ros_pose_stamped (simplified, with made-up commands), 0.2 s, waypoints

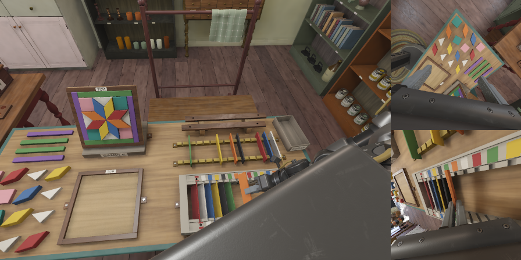R 256 -309 95, 28 49 -83, -28 -78 -56, 5. L 639 516 434, -1 -1 -100, 99 12 -1, 110. Camera 139 4 804, 52 -30 -80, -46 -89 3
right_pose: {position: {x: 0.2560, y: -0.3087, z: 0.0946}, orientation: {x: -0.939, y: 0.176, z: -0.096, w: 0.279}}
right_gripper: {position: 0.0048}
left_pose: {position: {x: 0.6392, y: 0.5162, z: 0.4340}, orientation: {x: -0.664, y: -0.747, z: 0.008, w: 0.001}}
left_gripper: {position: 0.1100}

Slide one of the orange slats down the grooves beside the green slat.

right_pose: {position: {x: 0.2525, y: -0.3087, z: 0.0881}, orientation: {x: -0.937, y: 0.171, z: -0.099, w: 0.287}}
right_gripper: {position: 0.0000}
left_pose: {position: {x: 0.6412, y: 0.5172, z: 0.4308}, orientation: {x: -0.662, y: -0.749, z: 0.009, w: 0.001}}
